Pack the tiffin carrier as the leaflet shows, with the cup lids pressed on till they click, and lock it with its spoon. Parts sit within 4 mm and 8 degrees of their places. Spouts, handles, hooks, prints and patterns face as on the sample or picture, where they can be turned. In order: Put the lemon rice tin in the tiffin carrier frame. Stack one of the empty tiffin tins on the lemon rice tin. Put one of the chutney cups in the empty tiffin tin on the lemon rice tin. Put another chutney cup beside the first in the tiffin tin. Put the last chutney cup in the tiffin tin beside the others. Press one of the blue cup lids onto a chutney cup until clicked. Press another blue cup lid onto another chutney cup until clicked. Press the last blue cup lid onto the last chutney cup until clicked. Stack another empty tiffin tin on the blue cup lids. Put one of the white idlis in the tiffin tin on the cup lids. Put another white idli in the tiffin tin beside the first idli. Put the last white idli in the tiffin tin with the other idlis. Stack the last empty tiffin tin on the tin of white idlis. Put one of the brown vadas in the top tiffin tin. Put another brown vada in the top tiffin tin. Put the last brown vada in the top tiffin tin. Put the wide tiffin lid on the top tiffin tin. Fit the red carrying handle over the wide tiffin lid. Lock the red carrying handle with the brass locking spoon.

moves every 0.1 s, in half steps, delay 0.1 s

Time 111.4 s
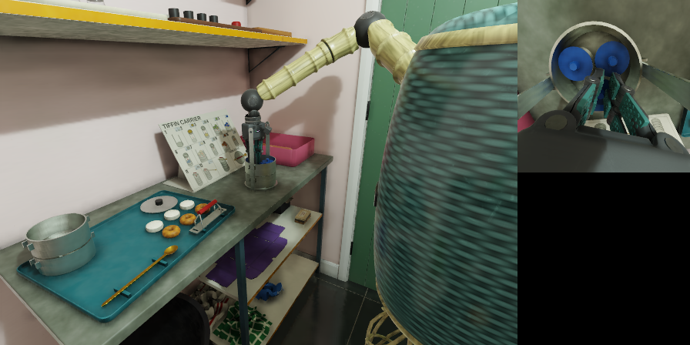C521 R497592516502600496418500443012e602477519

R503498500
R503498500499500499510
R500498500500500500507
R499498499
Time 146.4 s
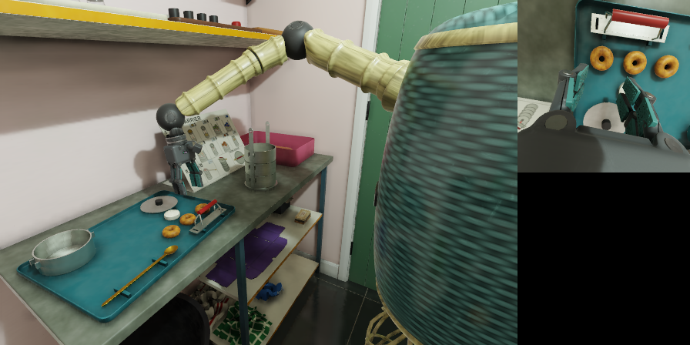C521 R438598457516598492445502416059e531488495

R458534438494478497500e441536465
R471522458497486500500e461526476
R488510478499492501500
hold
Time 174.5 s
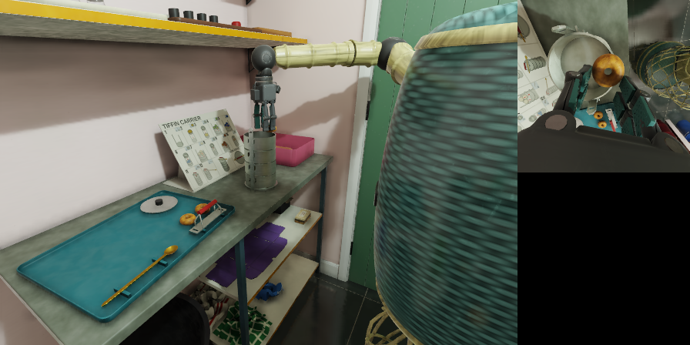C521 R506556511500600499550499413048e624496525

R487506524
R493502507503498500500
hold
hold
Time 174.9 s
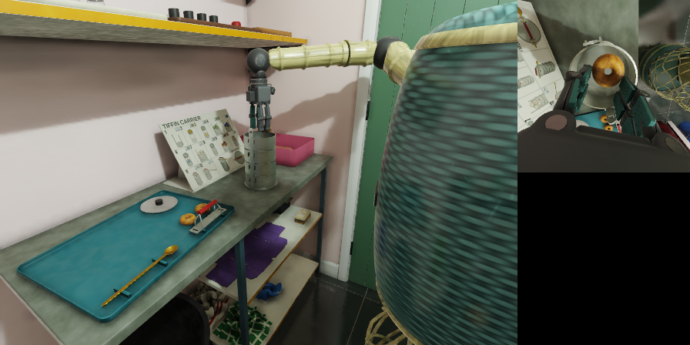C521 R503557516501600500551500414048e622495525

hold
hold
R500498497
R499498496
hold
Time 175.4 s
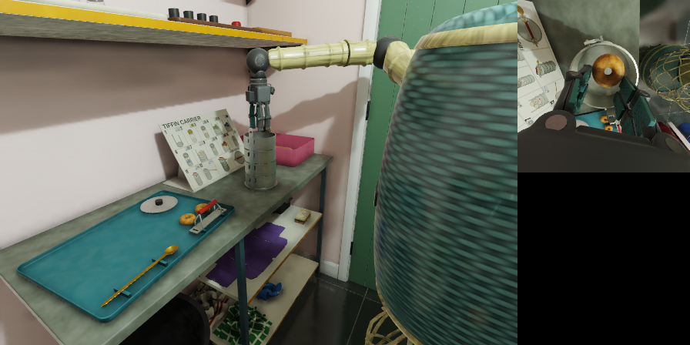C521 R503557515500600500551500414048e622495525

hold
hold
R503512500
R504528502
R504540502500502500500
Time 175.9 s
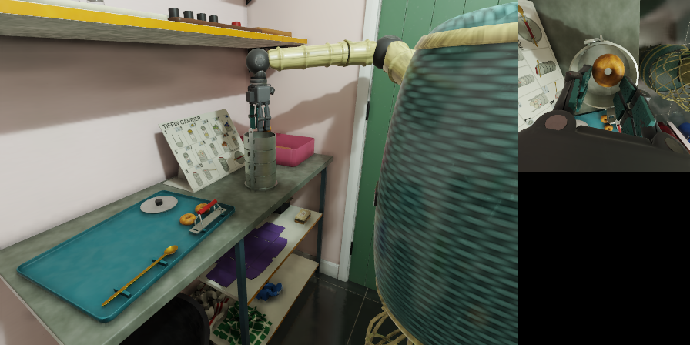C521 R503560516500600500551500414048e623496526

R504544502
R504540499
R504532499e501520504
R501522499e501518504
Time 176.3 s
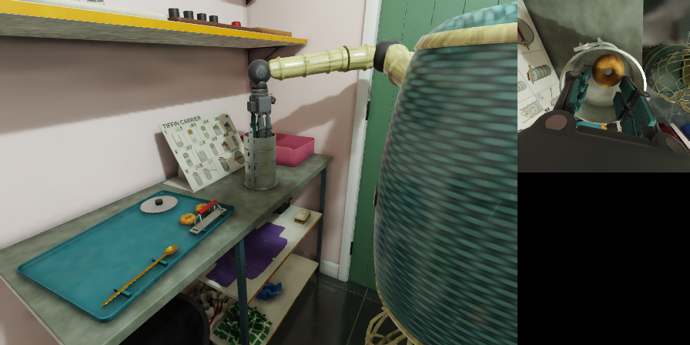C521 R504568516501600500550500413048e623499526

R500516500e501506501
R499508499
R500500497500500500504
hold
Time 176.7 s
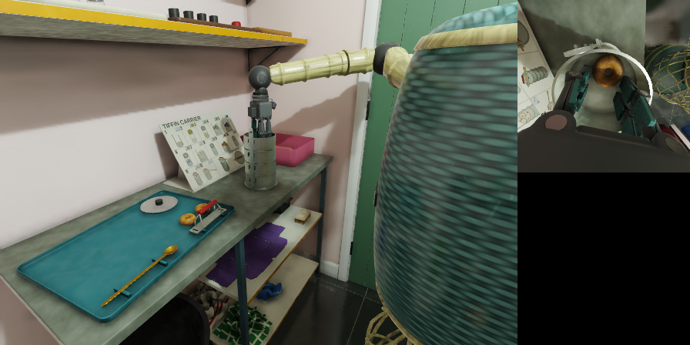C521 R504572516500600500550500413048e623500527

hold
hold
R499500499
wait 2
R499480499
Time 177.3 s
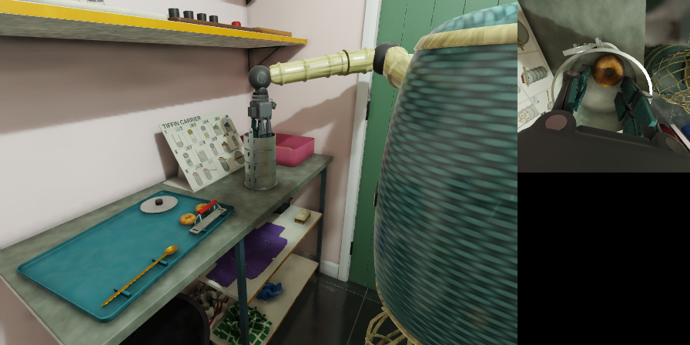C521 R504572516500600500550500413052e623500527

R499460499500500500506
R497448497
R497448491
R505460473500504500500
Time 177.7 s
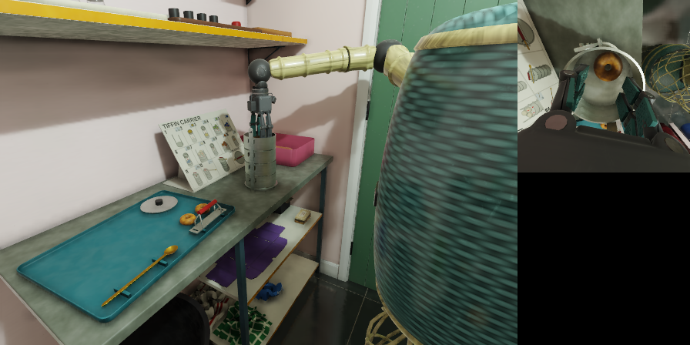C521 R504563516500600500550500413058e623497526

R515476452500512500500
R524486430500518503500e521508499
R526490409500522503500
R515496400497524503500
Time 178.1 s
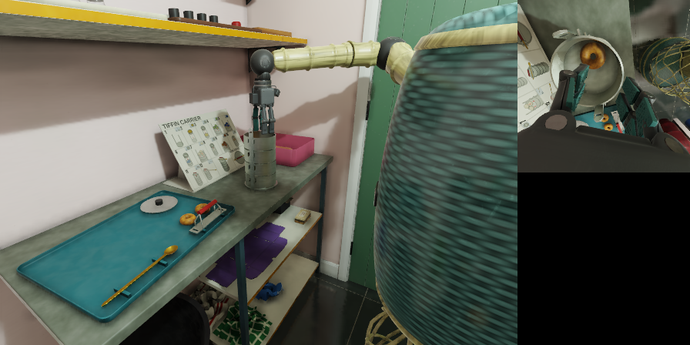C521 R508558504499600500541501409058e627497525

R497506398497524503500
R468520409497520503500e452472499
R444530421497518506500e425466497
R430538435497516506500e412466495
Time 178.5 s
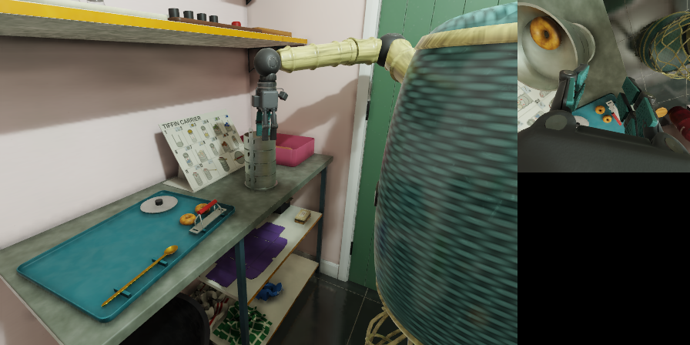C521 R505561483496600500525501403058e617490524

R424542443497512506500e404470492
R416544447497510506500e400476490
R415546451498510507500e396482486
R415548454500510506500e397488485
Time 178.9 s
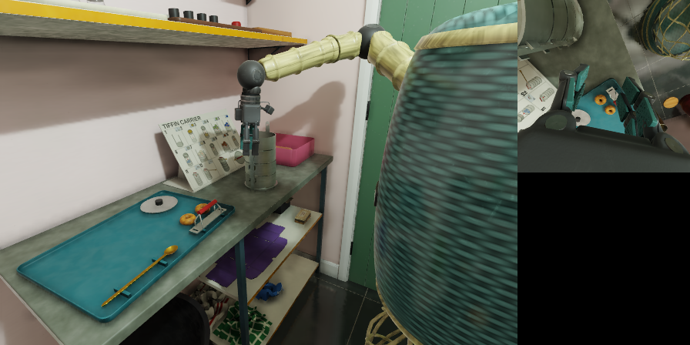C521 R488570470493600499515500401058e595484522

R415548457498510507500e397498482
R415550460498510507500e401500481
R415552460498510507500e400504476
R415552460500510506500e400510473
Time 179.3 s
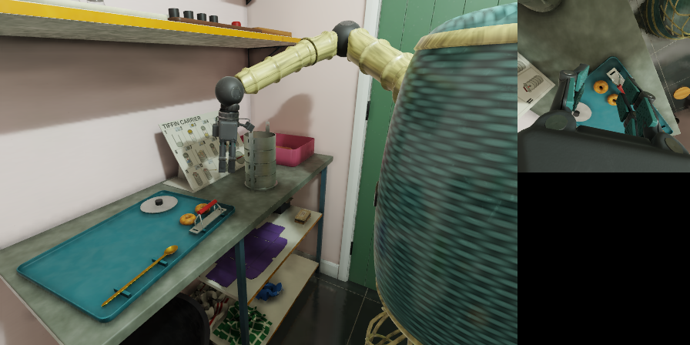C521 R470581461489599499507500400058e572483516

R415550460500510506500e402514469
R418552457500510506500e405516466
R421554454501508507500e408518464
R423556451501508507500e409526462
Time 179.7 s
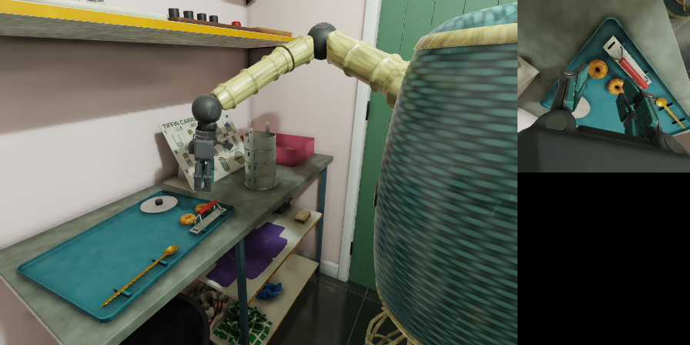C521 R453592451486599501500500400058e551487508

R430554453500508506500
R446544460498506504500
R464530474
R482516487500502503500
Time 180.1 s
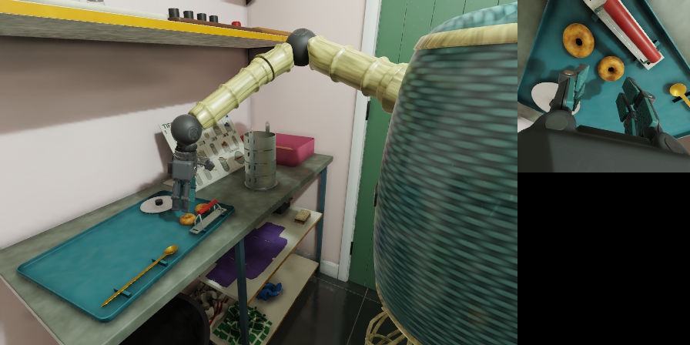C521 R439603442484599501494500400058e536491501

hold
hold
hold
R500514500
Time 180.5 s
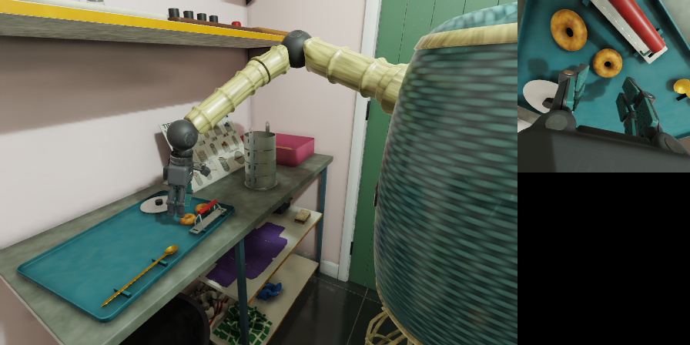C521 R438604441483599501494500400058e536491501

R500528500e493516501
R500532500e494518503
R500528500e492516500
R500516500501498501500e494510500
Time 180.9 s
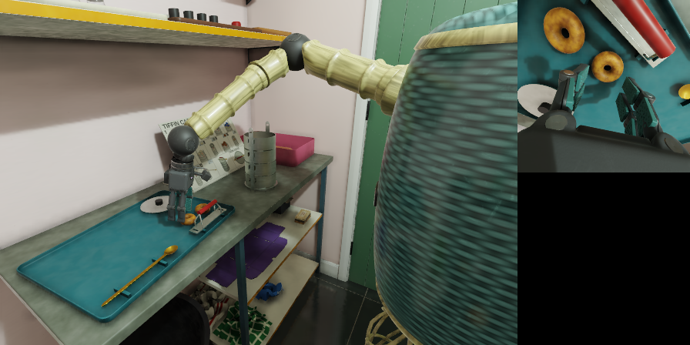C521 R438610441483599501494500400058e534495501

hold
R501500499500500500500
R501500499500500500488
hold
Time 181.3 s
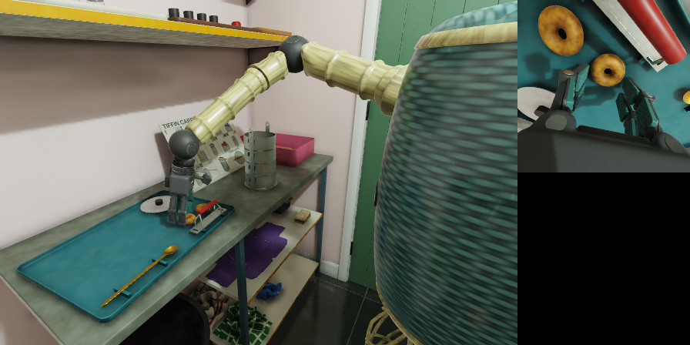C521 R438611441483598501495501400058e534495501

hold
hold
hold
R500500500500500500497
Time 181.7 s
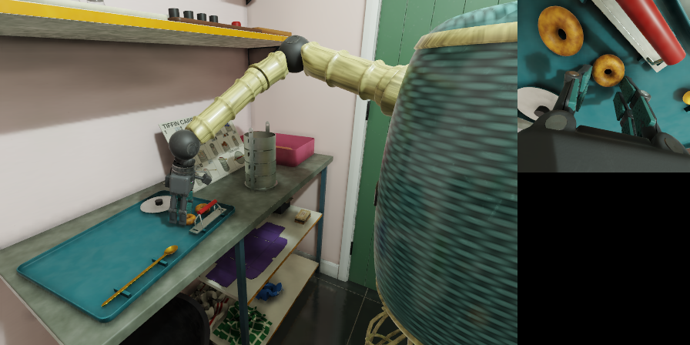C521 R438611441482598502495501400048e534495501

hold
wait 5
R500482500
R503460503500502500500
R514434509500508500500e530466508
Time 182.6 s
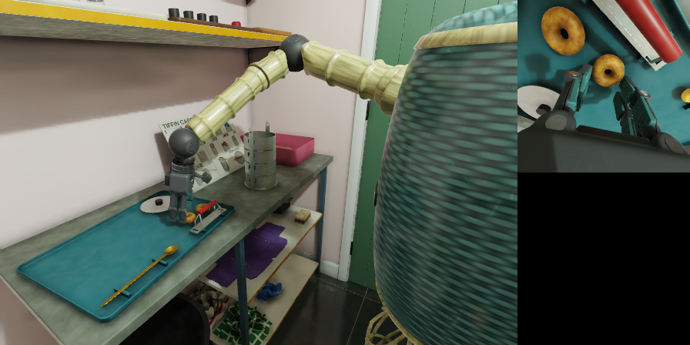C521 R439605442482598502493501400048e535493501

R528416518501514499500e546456514
R546420534501522499500e563452520
R561434544501530499500e572456523
R572446550501536499500e580460526
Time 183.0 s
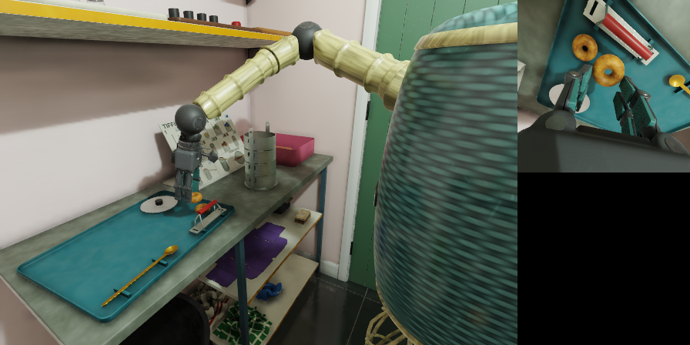C521 R448590448483598505478501403048e549483505

R578452553501538499500e584464525
R581456553501538499500e587470525
R581456550503538497500e589472523
R585458549503538497500e587478519
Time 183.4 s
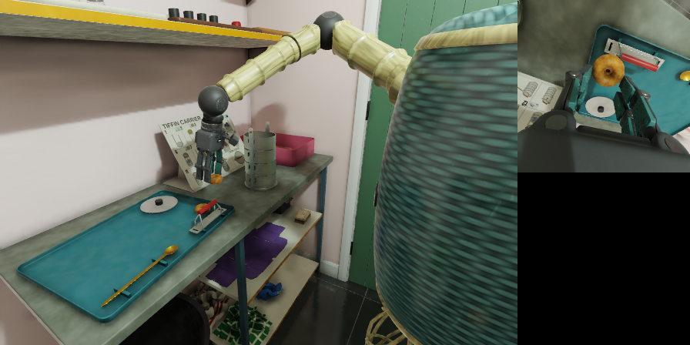C521 R465580460485598511451502413048e568476511

R587460547503538497500e591480518
R587460547502538496500e590486516
R585458549502538496500e592492515
R585460549503538494500e589498512
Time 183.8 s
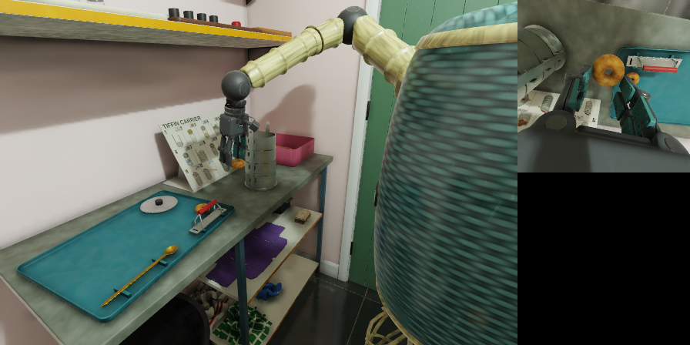C521 R484571471490598515428504430048e589473516

R585460549503538494500e593502511
R582460552502538496500e590508508
R579458554502538496500e590512508
R572460564502540496500e586518506
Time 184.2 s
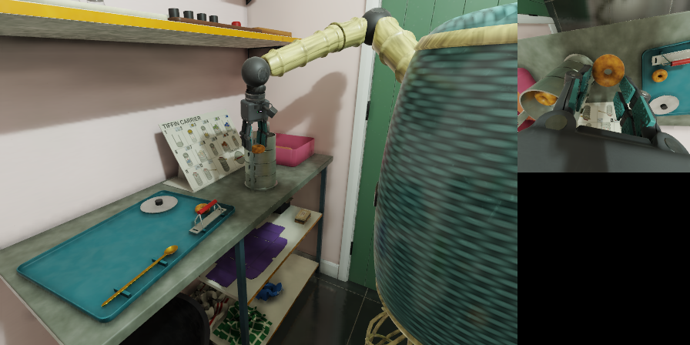C521 R502562483497598518412506454048e610475519

R562462574503544494500e573520505
R545464582503544494500e555518503
R525470587502546496500e531510501
R489486585502548496500e490492498
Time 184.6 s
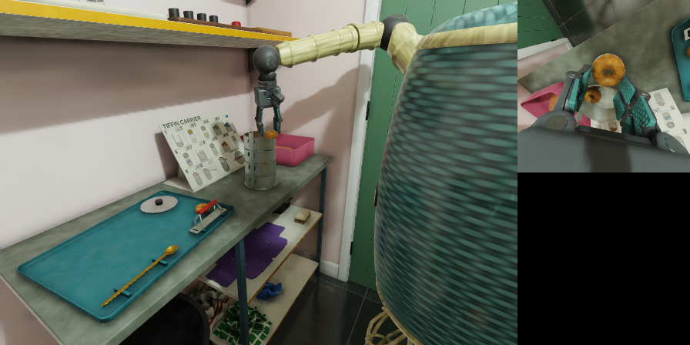C521 R512554503506598518401508490048e624480520

R461500575502546496500e451476494
R453508555502536496500e442476494
R461508534501522499500e452484496
R480506514501510499500e470492498
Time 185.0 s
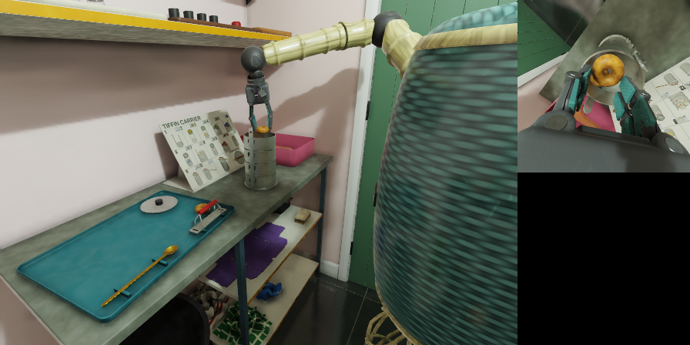C521 R503556513513598516401511513048e614476519

R491502503
hold
R499498499501500501500
R500500497
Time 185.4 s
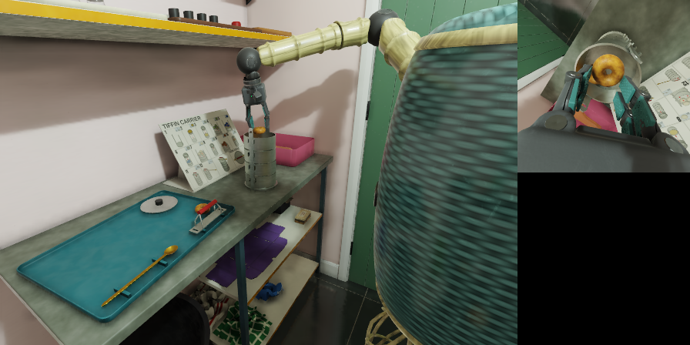C521 R502556513513598516401511513048e612475519

R500514497
R500528497
R500538494
R500544494
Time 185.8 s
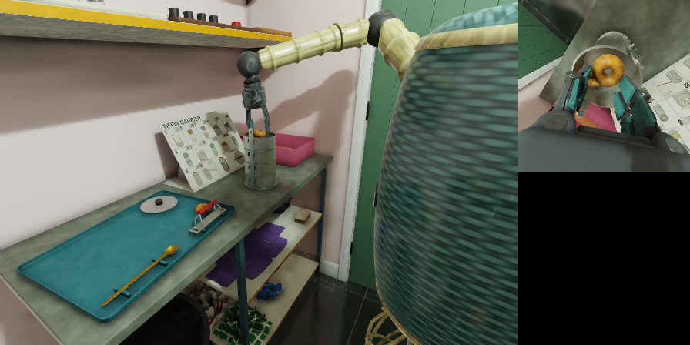C521 R502563513513598516401511513048e611476519

R500540494e494516508
R499530496
R500522497
R500516497
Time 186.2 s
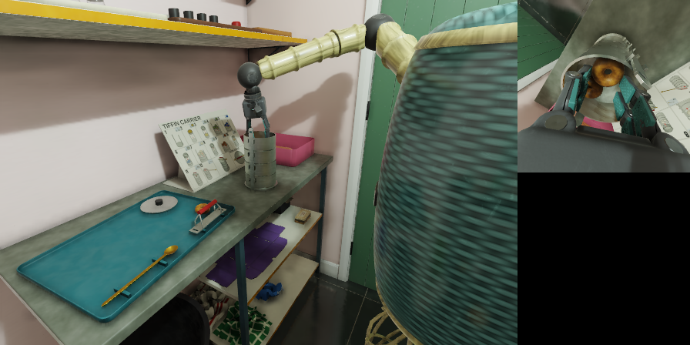C521 R502569512513598516401511514048e609479520

R500508497
R499502499500500500504
hold
hold
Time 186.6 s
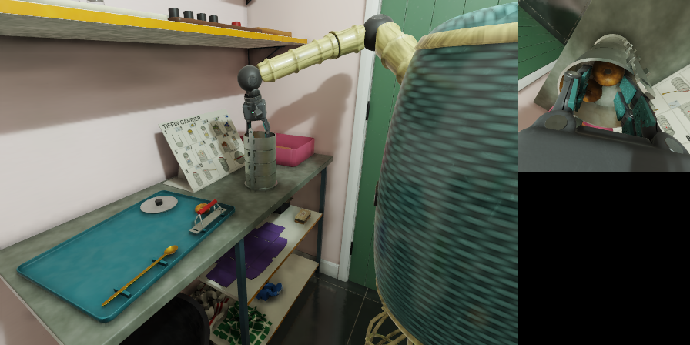C521 R502570512513598516401511514052e609479520

hold
R501498499
hold
hold
hold
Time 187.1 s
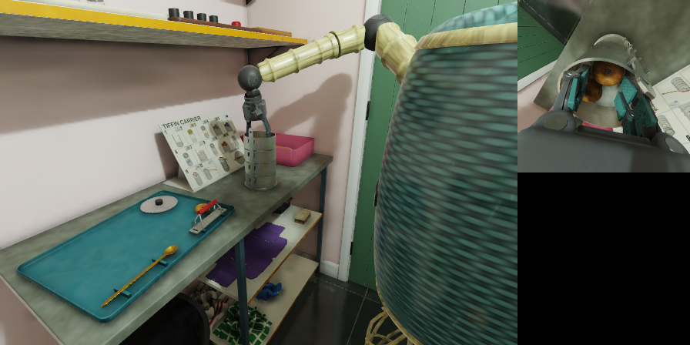C521 R503570512513598516401511513052e609479520

hold
hold
R500498497
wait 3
R500480500
R500462500500500500506
R499446501e513490496
